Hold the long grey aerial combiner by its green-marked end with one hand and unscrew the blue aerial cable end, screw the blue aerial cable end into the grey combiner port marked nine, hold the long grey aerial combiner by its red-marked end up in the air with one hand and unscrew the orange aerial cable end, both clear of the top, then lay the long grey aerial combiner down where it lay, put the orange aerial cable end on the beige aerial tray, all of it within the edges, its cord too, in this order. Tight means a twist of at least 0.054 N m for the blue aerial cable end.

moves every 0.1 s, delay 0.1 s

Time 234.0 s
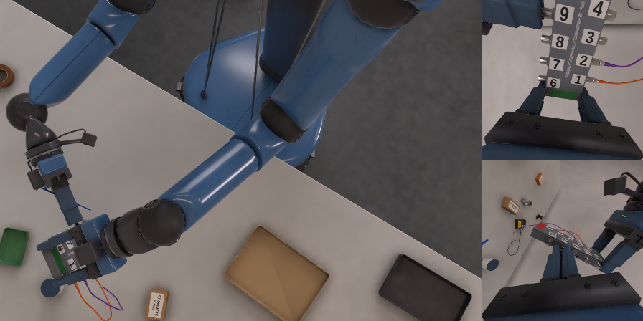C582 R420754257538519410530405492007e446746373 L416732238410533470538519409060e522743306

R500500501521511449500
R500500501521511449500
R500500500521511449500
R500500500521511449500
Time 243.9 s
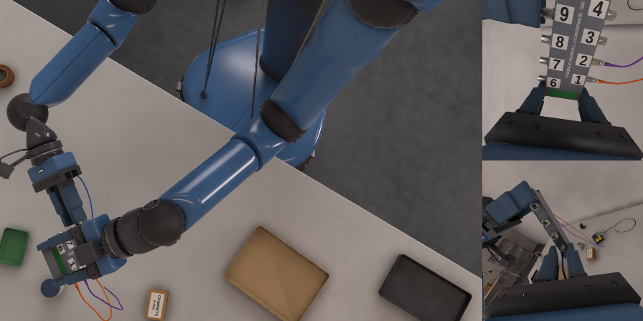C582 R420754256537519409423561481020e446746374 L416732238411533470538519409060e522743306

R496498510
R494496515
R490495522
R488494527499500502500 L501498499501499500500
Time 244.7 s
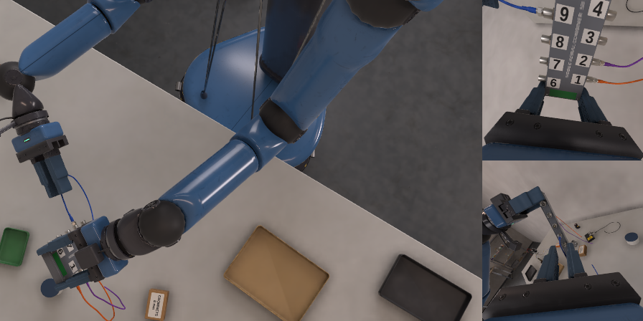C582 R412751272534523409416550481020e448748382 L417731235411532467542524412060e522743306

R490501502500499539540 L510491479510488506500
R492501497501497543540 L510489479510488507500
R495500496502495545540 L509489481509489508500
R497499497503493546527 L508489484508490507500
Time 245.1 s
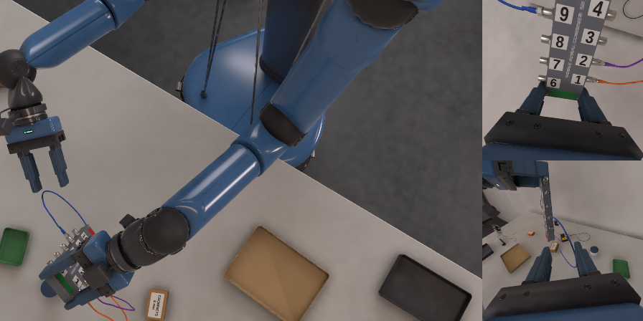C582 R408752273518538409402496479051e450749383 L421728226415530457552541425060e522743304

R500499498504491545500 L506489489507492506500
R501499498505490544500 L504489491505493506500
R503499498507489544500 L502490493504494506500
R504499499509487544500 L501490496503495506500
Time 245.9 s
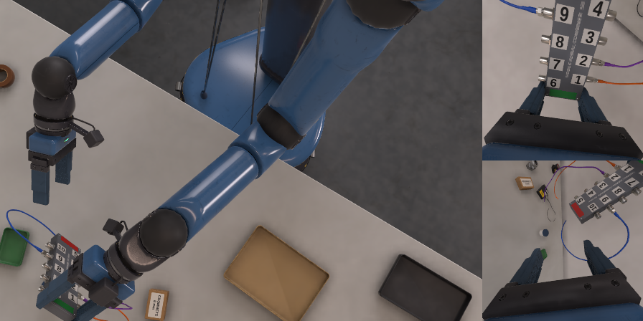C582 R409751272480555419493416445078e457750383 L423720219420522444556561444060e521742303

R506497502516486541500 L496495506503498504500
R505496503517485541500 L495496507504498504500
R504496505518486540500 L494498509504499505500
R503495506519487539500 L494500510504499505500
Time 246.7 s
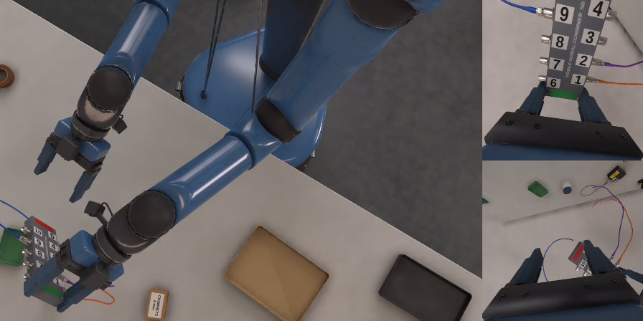C582 R412748275446549432579501439078e463751386 L419718225421519442550573454060e520743306

R500500500
L500499500
R501500500500500500500
hold
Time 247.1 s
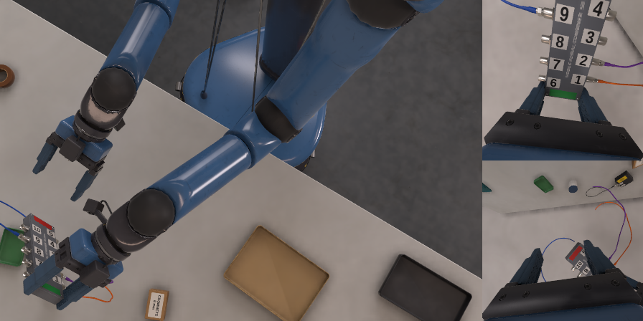C582 R412747275443547433580513441078e463751386 L418719225421519442550574455060e520743306

hold
hold
R499495504510496517500 L497503507505500503500
R498491508520493533500 L493508513509499506500
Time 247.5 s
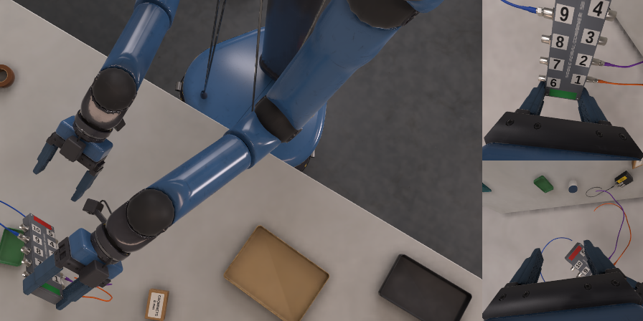C582 R412747275443547433580513441078e463751386 L418719226421519442550574455060e520743306

R498488509523493537500 L493511516511498506500
R497487509523494536500 L494511516512499506500
R498488508520496531500 L495511514512499506500
R498489507516498525500 L496511511510499505500
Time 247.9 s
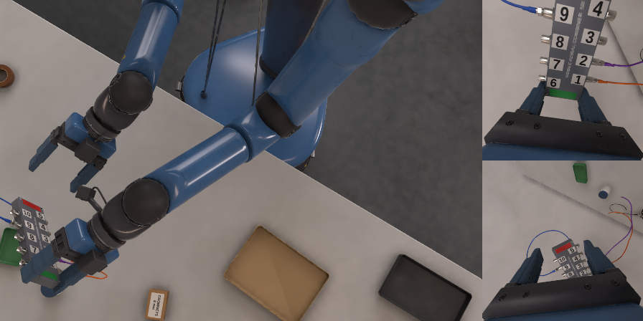C582 R411743278428534440563569464078e465752387 L415723232420521444544584469060e520744309

R499492504511499517500 L498508508508499503500
R499496502506499510500 L499504505505499502500
R500498501503500505500 L500501502
L500500501501500501500
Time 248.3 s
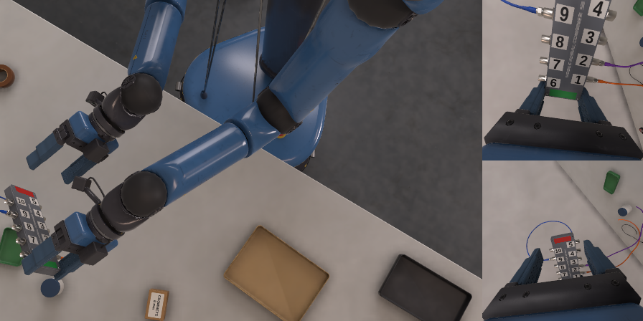C582 R410739280421523443541589480078e466752389 L414727235420523445540589480060e521744311

hold
L501499501501500501500
hold
hold
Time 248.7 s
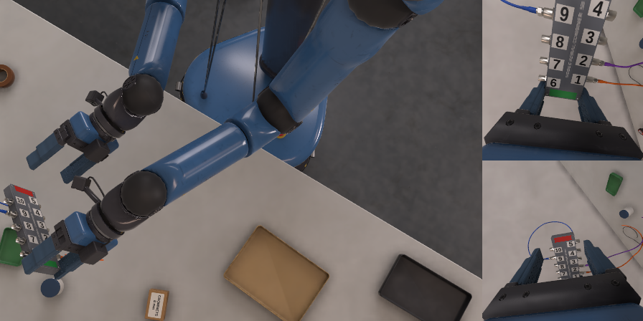C582 R410739280421522443539590480078e466752389 L414728235420523445539590480060e521744311

L500498500
hold
hold
hold
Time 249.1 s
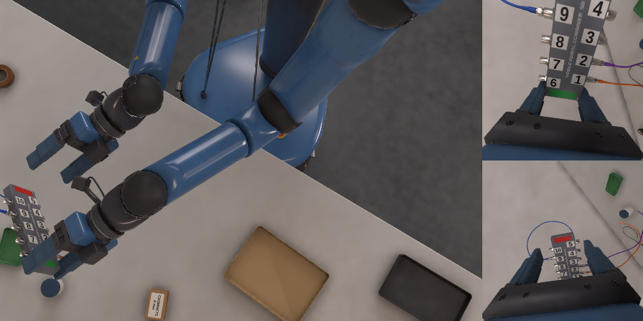C582 R410739280421522443539590480078e466752389 L414728235420523445539590480060e521744311

hold
hold
hold
R497500499
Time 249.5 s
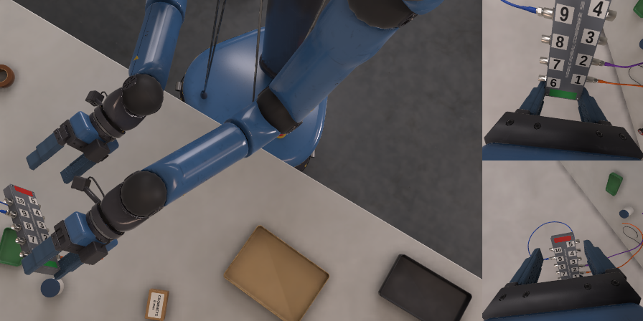C582 R410739280421522443539590480078e466752389 L414728235420523445539590480060e521744311

R492501496
R487503492
R483505488
R481505487
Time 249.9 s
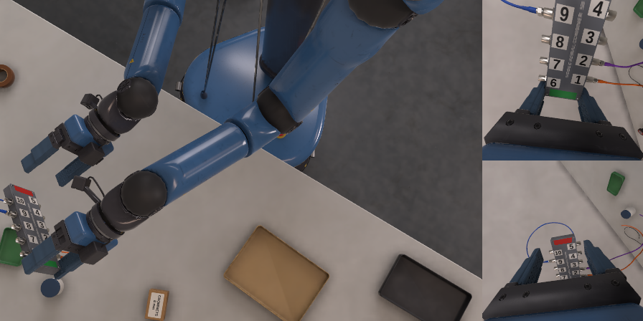C582 R407740278421522444539590480078e465751387 L414727235420523445539590480060e521744311

R480505487
R483504489
R487503491
R490502494
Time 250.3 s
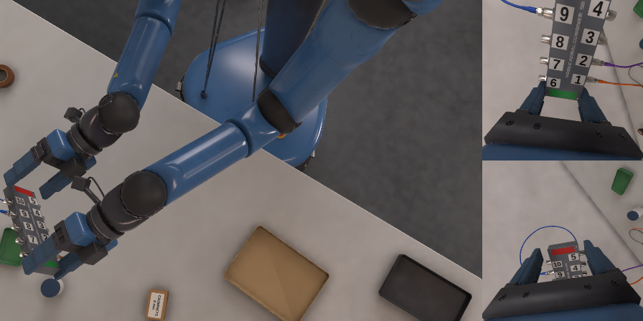C582 R399742273420522444539590480078e462750381 L414728235420523445539590480060e521744311

R493501496
R496501497
R498501498
hold
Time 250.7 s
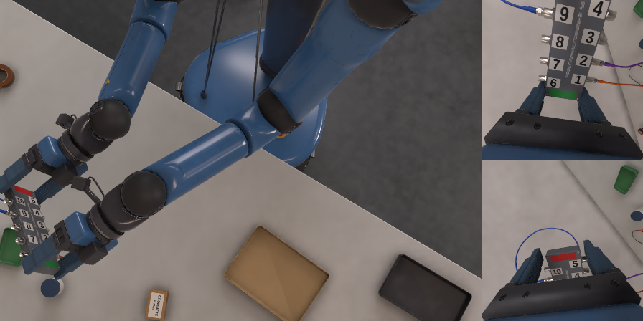C582 R395743270421522443539590480078e461749378 L414728235420523445539590480060e521744311

hold
R500499501
hold
R500499501500500500460
R500499500500500500460
R501500500500500500460
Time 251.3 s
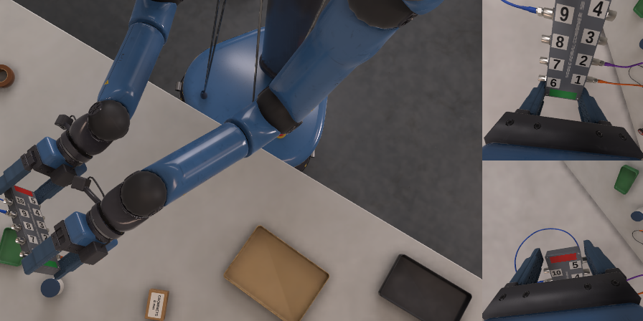C582 R394744270421522443539590480078e461749378 L414728235420523445539590480060e521744311

R501500501500500500460
R501499501500500500460
R500499501500500500490
R500499500500500500490
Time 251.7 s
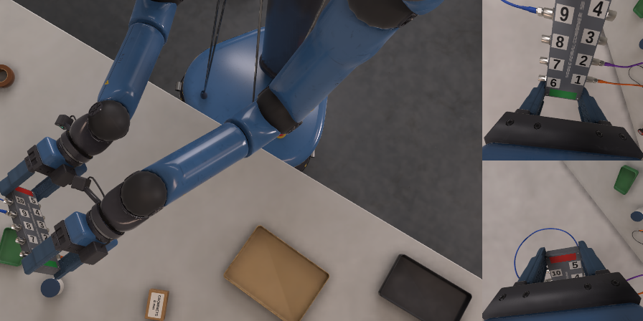C582 R394744270421523444539590480060e461749378 L414728235420523445539590480060e521744311

R500499500500500500490
hold
hold
hold
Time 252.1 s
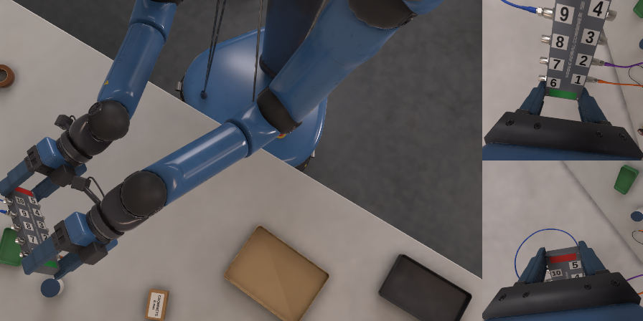C582 R394744270421522444539590480060e461749378 L414727235420523445539590481060e521744311

hold
hold
L501500501500500500518
hold
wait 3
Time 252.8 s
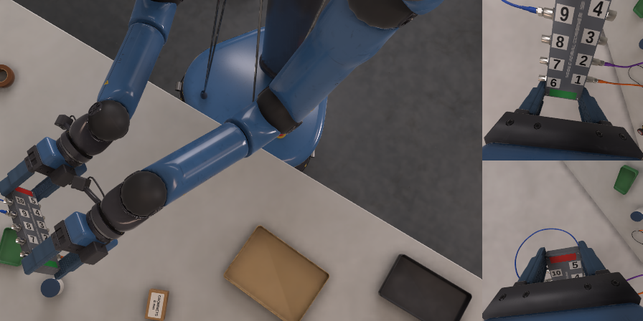C582 R394744270421523444539590481060e461749378 L414728235420523445539590481068e521744311

hold
L501499501
L504498503
L508497506
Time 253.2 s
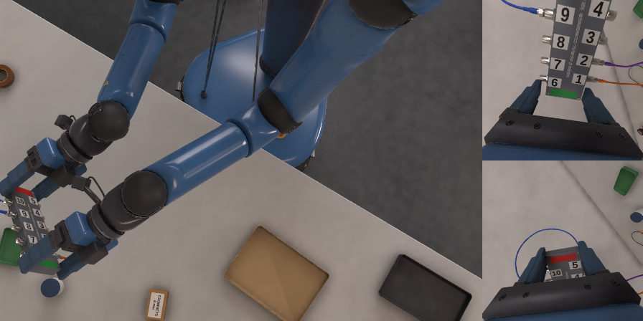C582 R394744270421523444539590481060e461749378 L414728235420523445539590481078e521744311

L512496508
R502500501498500499500 L516496510
R503501501497500497500 L519495512500502499500
R505505500494501494500 L518496510500505497460
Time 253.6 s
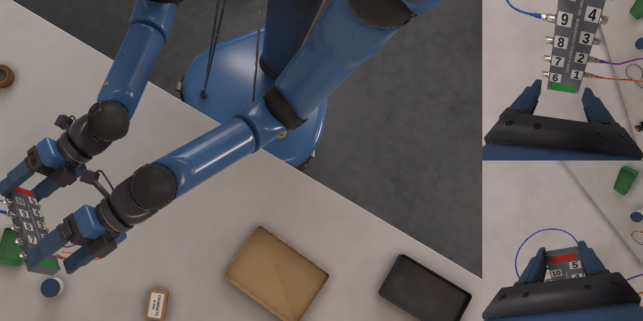C582 R394744270421523444540590480060e461749378 L419726239420523445539590481078e524746314

R507510500491502490500 L516499504501508495460
R510516500487503487500 L512501499501513493460
R514520500482503483500 L510502494500518492500
R516522501479503480500 L512501492498523492465
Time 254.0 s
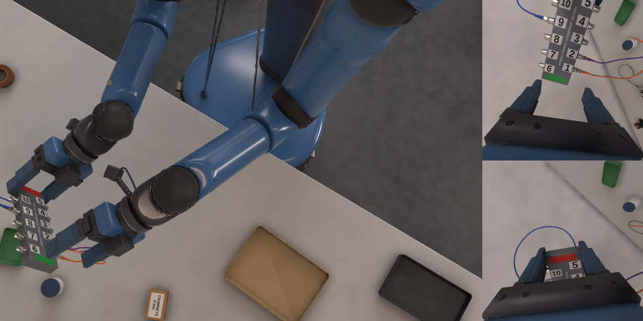C582 R397749270422527443551580468060e462750379 L426726241415530456543587476071e528747313

R518522502477502479500 L516500493497527494500
R521520503476500480500 L520498496496530496500
R523516502475498480500 L524497500495532499500
R526512500476496479500 L526496507494534504500
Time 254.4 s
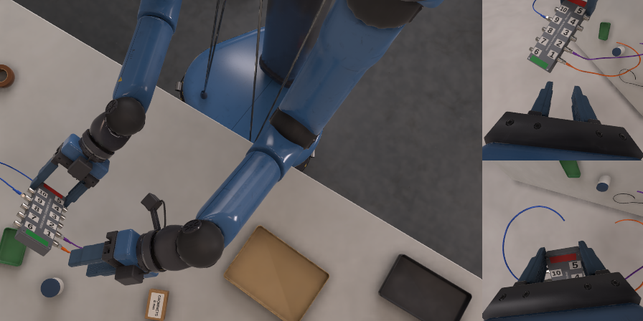C582 R405759270429529435570545444060e464751386 L433726238408537490537581455036e528743301

R530508499477495479500 L526495513494535508500
R530505498479495481500 L524495515495532511500
R526502497483494485500 L521495515497527512500
R520500497488495489500 L515496513498520510500
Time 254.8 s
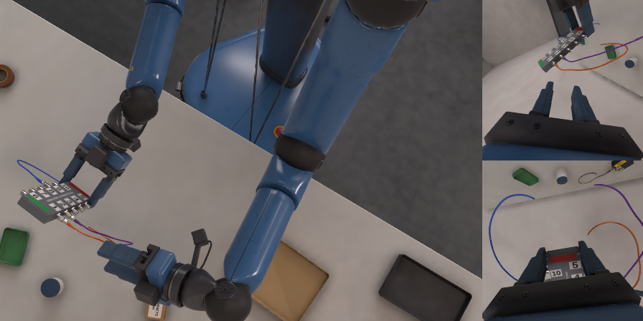C582 R418763270442524422580500441060e466752394 L444724243410528534500578438036e529738289

R514499498493497492500 L509498510499513507500
R508498498496498496500 L504499507500507504500
R503499500498499499500
hold
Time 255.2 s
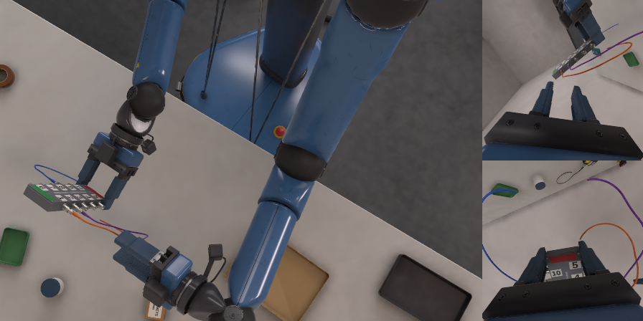C582 R424763269450521416582482446060e466752397 L449723247417519552478576438036e529736285

L500500500500500500500
hold
hold
hold
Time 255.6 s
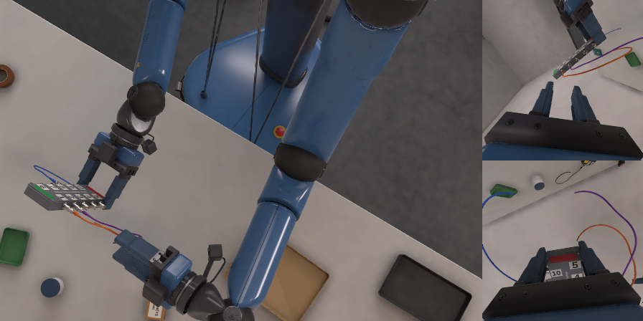C582 R424763269450521416582481447060e466752397 L449723247417518553477575439036e529736285

hold
R500498500
hold
hold
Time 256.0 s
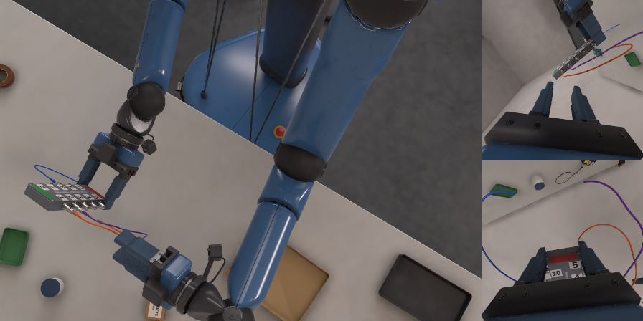C582 R424763269450521416582481446060e466752397 L449723247417518553477575439036e529736285

hold
hold
hold
hold
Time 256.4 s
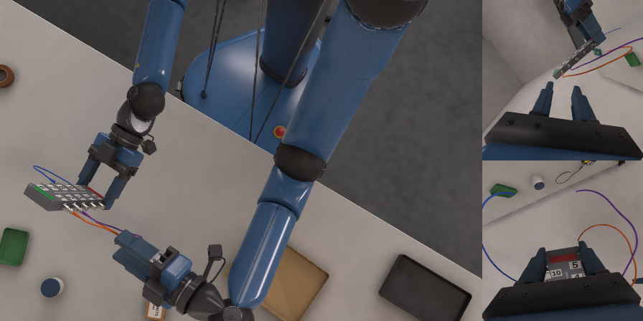C582 R424763269450521416582481446060e466752397 L449723247417518553477575439036e529736285

hold
hold
hold
hold
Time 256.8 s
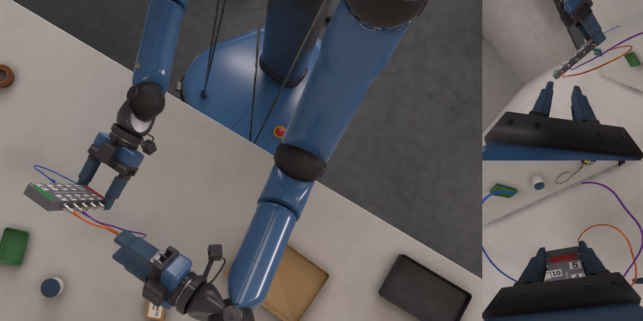C582 R424763269450521416582481446060e466752397 L449723247417518553477575439036e529736285

hold
hold
hold
hold
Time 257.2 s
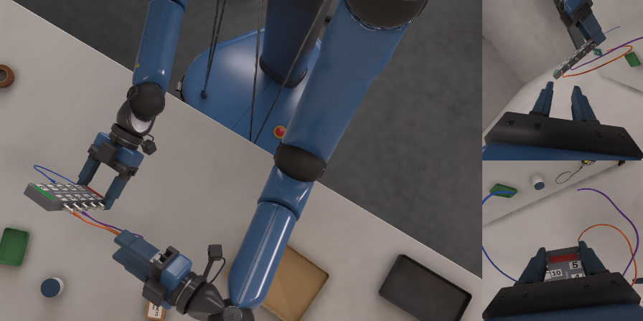C582 R424763269450521416582481446060e466752397 L449723247417518553477575439036e529736285

hold
hold
hold
hold
L500500501496501503500
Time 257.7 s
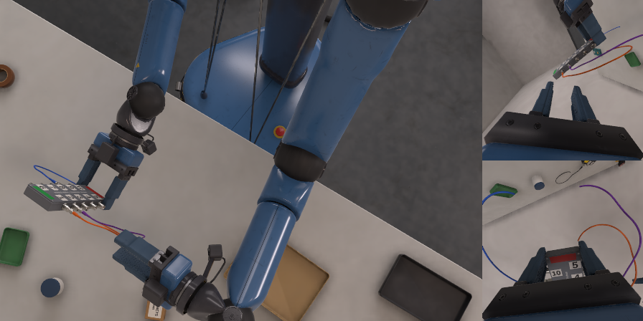C582 R424763269450521416582481446060e466752397 L449723247417518553477575439036e529736285

L498500502491502506500
L496500503484503510500
L494500504478505514500
L492501506473506517500
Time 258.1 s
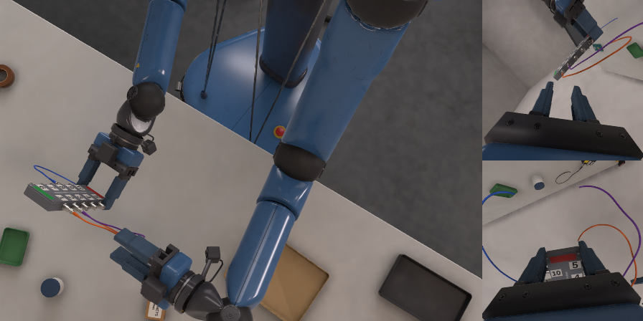C582 R424763269450521416582481446060e466752397 L448723247417518553471567432036e529736286

L490501507470506519500
L486502509473506517500
L483503511479505513500
L480504513487503508500
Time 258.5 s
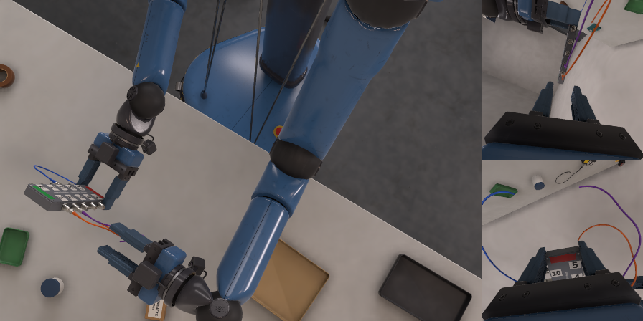C582 R424763269450521416582481446060e466752397 L444724250417518553451524416036e527736287

L478505515494501504484
L478504515498500502500
L481504514499500501478
L485503511500500500500
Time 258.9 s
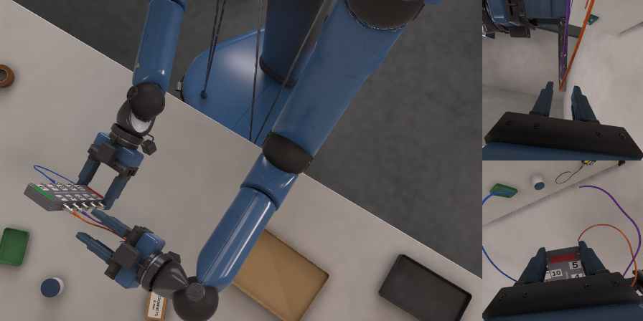C582 R424763269450521416582481446060e466752397 L433726257418518554446504416036e523737290

L488502509
L491501507
L493501505
L496500503
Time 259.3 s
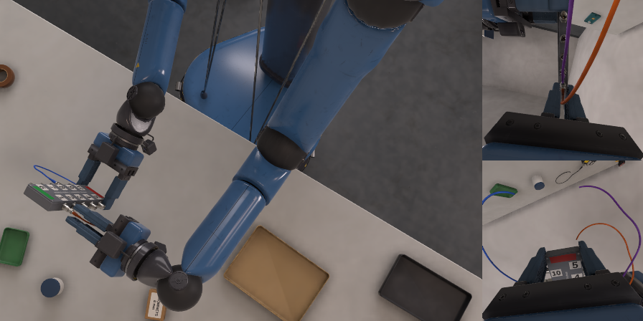C582 R424763269450521416582481446060e466752397 L427727260418518554446504416014e521737292

L498500502
L499500501
hold
hold
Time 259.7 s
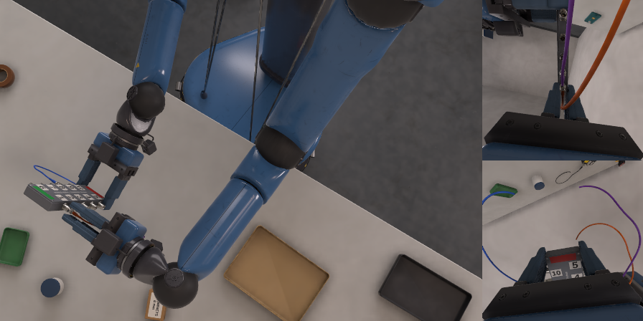C582 R424763269450521416582481446060e466752397 L426728261418518554446504416014e520737292

hold
hold
hold
hold
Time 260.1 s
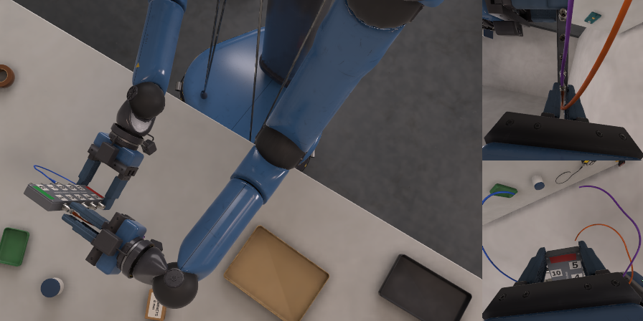C582 R424763269450521416582481446060e466752397 L426728261418518554446504416014e520737292

hold
hold
hold
hold
